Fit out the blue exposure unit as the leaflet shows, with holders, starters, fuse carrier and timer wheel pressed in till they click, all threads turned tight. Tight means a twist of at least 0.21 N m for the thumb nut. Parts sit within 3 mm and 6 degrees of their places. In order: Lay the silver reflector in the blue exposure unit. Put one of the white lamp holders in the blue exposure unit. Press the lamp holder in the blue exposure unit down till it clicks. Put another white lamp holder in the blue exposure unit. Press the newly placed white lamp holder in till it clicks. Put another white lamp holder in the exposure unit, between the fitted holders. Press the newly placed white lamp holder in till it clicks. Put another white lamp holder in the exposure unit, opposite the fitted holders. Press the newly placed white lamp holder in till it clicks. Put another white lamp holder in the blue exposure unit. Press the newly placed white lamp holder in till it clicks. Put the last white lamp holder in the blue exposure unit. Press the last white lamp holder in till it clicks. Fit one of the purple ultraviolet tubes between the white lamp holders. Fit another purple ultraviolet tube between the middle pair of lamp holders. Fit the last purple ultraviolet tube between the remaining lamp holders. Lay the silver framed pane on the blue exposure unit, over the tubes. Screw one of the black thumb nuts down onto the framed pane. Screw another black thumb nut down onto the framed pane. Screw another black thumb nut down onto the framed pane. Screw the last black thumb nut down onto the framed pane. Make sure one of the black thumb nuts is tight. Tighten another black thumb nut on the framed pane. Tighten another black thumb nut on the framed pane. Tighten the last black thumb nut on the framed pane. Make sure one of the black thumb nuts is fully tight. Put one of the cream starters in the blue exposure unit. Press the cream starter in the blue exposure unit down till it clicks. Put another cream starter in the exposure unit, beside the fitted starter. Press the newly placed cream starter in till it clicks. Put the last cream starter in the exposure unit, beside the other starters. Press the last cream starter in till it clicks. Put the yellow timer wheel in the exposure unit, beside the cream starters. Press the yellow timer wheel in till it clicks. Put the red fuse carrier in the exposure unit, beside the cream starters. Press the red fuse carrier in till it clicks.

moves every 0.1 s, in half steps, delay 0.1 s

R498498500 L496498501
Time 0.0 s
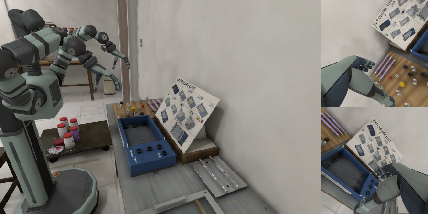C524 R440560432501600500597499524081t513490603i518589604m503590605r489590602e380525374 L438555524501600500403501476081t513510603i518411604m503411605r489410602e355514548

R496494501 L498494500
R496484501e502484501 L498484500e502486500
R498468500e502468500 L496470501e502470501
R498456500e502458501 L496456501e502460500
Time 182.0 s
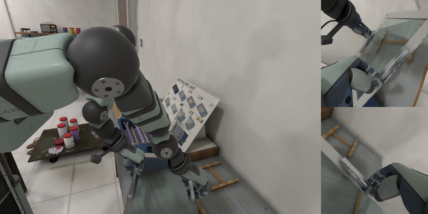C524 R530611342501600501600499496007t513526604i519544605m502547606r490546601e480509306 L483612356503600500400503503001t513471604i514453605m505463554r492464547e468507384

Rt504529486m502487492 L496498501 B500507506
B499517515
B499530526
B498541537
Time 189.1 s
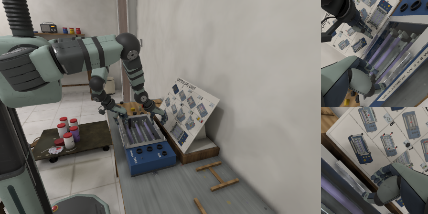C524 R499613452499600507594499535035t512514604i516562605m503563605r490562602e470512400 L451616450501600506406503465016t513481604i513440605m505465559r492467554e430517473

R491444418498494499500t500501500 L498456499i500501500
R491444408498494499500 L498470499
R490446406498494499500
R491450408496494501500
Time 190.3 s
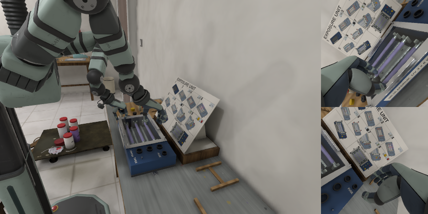C524 R495582398501600502588499547035t512515604i517562605m503563605r490563602e463481342 L451608450501600507406503465016t513481604i513441605m505464562r492467555e429510474

hold
hold
hold
R495498497
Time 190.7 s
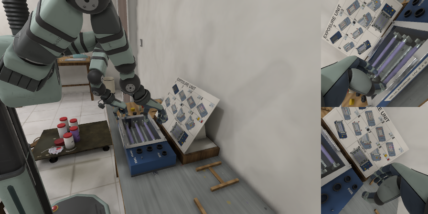C524 R496582399500600501588499547035t512515604i517562605m503563605r490563602e463481342 L451609450501600506406503465016t513481604i513441605m505464562r492467555e428510474

R495498497 L495498497
hold
hold
hold
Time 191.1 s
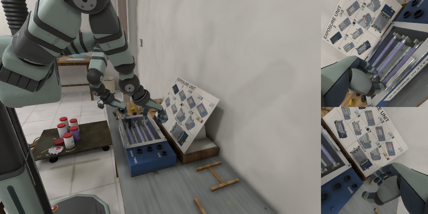C524 R495582398500600501588499547035t512515604i517562605m503563605r490563602e463481341 L451609450501600506406503465016t513481604i513441605m505464562r492467555e429510474

B500500497
L498498500 B498501488
B495502476
B493503464
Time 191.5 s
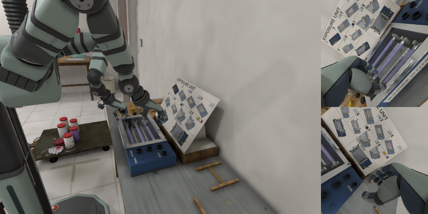C524 R495582395500600501590499544035t512515604i517562605m503563605r490563602e461481340 L452609448501600506406503467016t513481604i513441605m505464562r492467555e429510473

B492504453
B490505442
B489506434
B488507430
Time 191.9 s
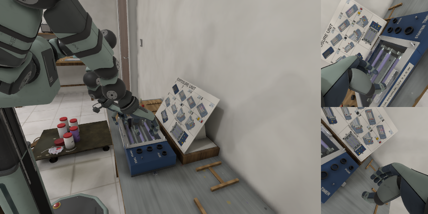C524 R488582375501600501595499530035t512515604i517562605m503563605r490563602e448481327 L453608434502600506402503483016t513481604i513441605m505464562r492467555e435510463

B487507427
B487507425
B488507427
B488506431
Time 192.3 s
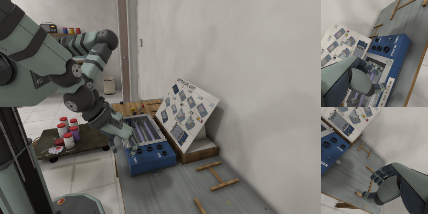C524 R472582349501600501600499508035t512515604i517562605m503563605r490563602e423481312 L452608414503600506400503505016t513481604i513441605m505464562r492467555e441510447

B489506435
B490505443
B492504454
B494503465
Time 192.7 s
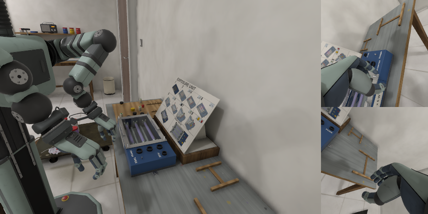C524 R455582331501600501599499489035t512515604i517562605m503563605r490563602e399481303 L447608398504600505403503524016t513481604i513441605m505464562r492467555e443510432

B496502477
B498501489
hold
hold
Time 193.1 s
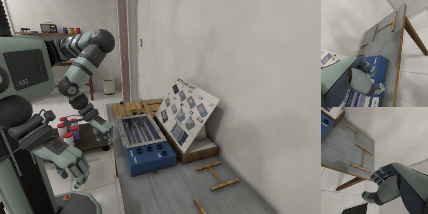C524 R449582326501600501599499483035t512515604i517562605m503563605r490563602e389481301 L446608393505600505404503529016t513481604i513441605m505464562r492467555e443510426

hold
hold
hold
L516498543500494500500t500503500i500497500
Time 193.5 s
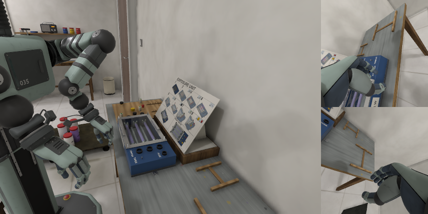C524 R449582326501600501599499483035t512515604i517562605m503563605r490563602e389481301 L446608394505600505404503529016t513481604i513441605m505464562r492467555e443510426

L538500586498486500500t500504500i500496500
L547500604498484500500
L545500605498484500500e522494612
L542498601498484500500
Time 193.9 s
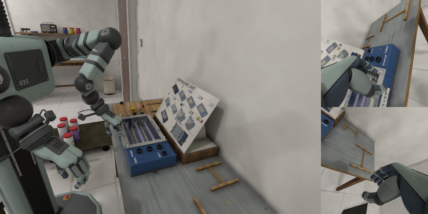C524 R450582326501600501599499483035t512515604i517562605m503563605r490563602e389481301 L454609411504600504402503520021t513484604i513437605m505464562r492467555e447508440

L540498600499484502500
L538502600501484504500
L532506603501484504500
L526508605501484504500
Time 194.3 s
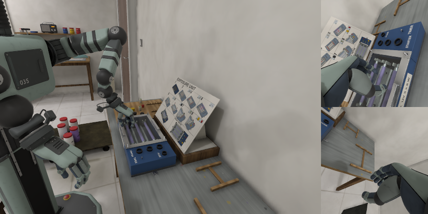C524 R449582326501600501599499483035t512515604i517562605m503563605r490563602e389481300 L463609434501600505400501508022t513484604i513437605m505464562r492467555e447506467

L520506604499484502500e456508619
L504508604498486500500
L489512605498486499500
L479514603499484496500
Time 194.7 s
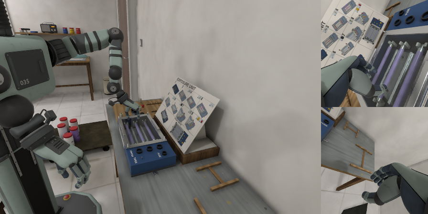C524 R450582326501600501599499483035t512515604i517562605m503563605r490563602e389481301 L466611457500600504400500496022t513484604i513437605m505464562r492467555e438507493

L472514601499484494500
L467516598499484496500
L463520597500484498500
L464520584498486500500e404528557
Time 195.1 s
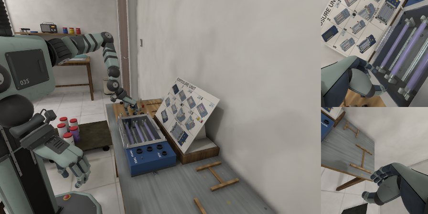C524 R449582326501600501599499483035t512515604i517562605m503563605r490563602e389481301 L460615480501600503402502483022t513485604i513437605m505464562r492467555e418513516

L465520572498488500500e461486517
L464520574500488500500e501460494
L463524587500486500500e503470493
L464534582500486500500
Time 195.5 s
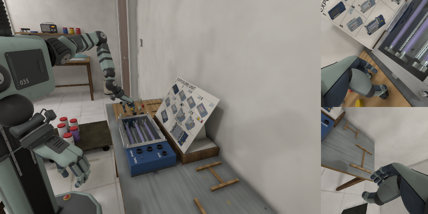C524 R449582326501600501599499483035t512515604i517562605m503563605r490563602e389481301 L452620497501600502404501473022t513485604i513437605m505464562r492467555e406513522

L468550567500486500500
L475552545500490500500
L488528519
L497506503500498500500
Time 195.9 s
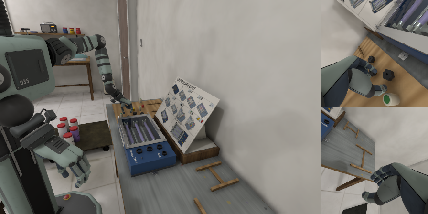C524 R449582326501600500599499483035t512515604i517562605m503563605r490563602e389481301 L446630510500600502406501465022t513485604i513437605m505464562r492467555e403518525

hold
hold
hold
hold
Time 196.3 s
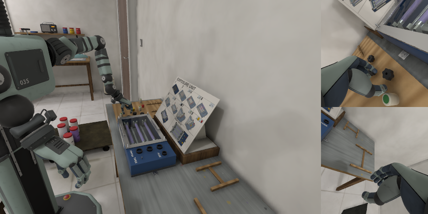C524 R450582326501600501599499483035t512515604i517562605m503563605r490563602e389481301 L447630510500600502406501465022t513485604i513437605m505464562r492467555e402519525

L500498498
hold
L500498498
hold
hold
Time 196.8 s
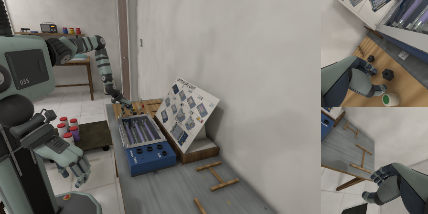C524 R450582326501600500599499483035t512515604i517562605m503563605r490563602e389481301 L447630509500600502406501465022t513485604i513437605m505464562r492467555e402519525

L506508488
L512516479
L509522484
L504522493500502498500
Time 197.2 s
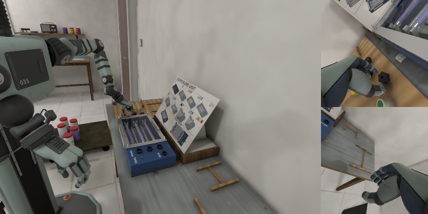C524 R450582326501600500599499483035t512515604i517562605m503563605r490563602e389481301 L449633507500600502407501464022t513485604i513437605m505464562r492467555e399524526

L500514498
hold
hold
hold
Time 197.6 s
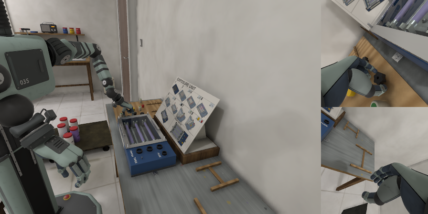C524 R449582326501600500599499483035t512515604i517562605m503563605r490563602e389481301 L449636506501600501406501465022t513485604i513437605m505464562r492467555e393531528

Lt500495500i500503500
L498500499t500494500i500505500
hold
Lt500495500i500505500
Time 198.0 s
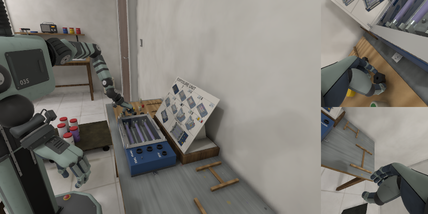C524 R450582326501600500599499483035t512515604i517562605m503563605r490563602e389481301 L449636506500600501406501465016t513480604i513440605m505464562r492467555e393531528

Lt500496500i500505500
Lt500496500i500505500
Lt500498499i500503499
Lt501491498i501509498m500500498r500499499
Lt501485495i502514495m500500497r500500497
Lt501483495i502516495
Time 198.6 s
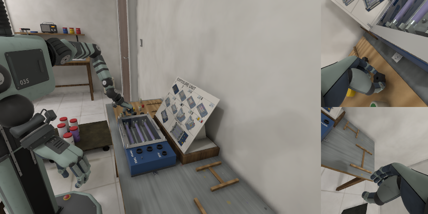C524 R450582326501600500599499483035t512515604i517562605m503563605r490563602e389481301 L449636506501600501406501465012t513478604i513444605m505464562r492466555e393531528

L496492499t501483495i502516495m500500497r500500498
L496484499m500500497r500500498
L498468499500500502500r500500498
L498456499t502483495i503516495m500500497r500500498
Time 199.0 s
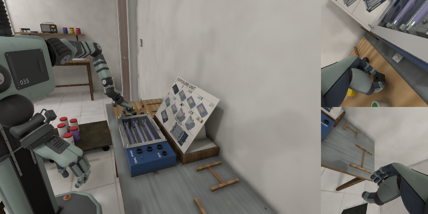C524 R449582326501600500599499483035t512515604i517562605m503563605r490563602e389481301 L449635506501600501406501465010t512476604i512444605m505463558r492466552e395528527

L498468500
Lm500500497r500500498
hold
hold
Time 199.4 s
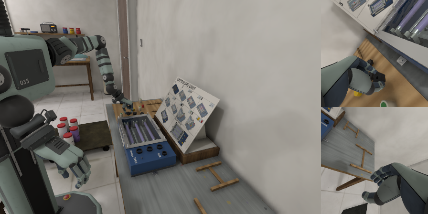C524 R450582326501600501599499483035t512515604i517562605m503563605r490563602e389481301 L449629506500600501406500465010t513476604i513444605m506463555r492466550e403518525

Lm500499499r500499498
L504492499
L524462498e516464488
L546430495e524432478
